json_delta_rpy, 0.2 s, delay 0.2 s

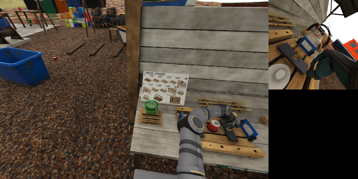R 506 -420 140, -2 -15 -99, -3 -99 15, 9, tips 13 24 104, 13 55 106, 5 36 62. Base. Camera 24 169 816, 75 10 -65, 13 -99 0

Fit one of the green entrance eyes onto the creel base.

{"arm": {"position": {"x": 11.0, "y": 43.7, "z": 5.1}, "rotation": {"roll": 0.5, "pitch": -0.1, "yaw": 7.7}, "grip": 0.15}}
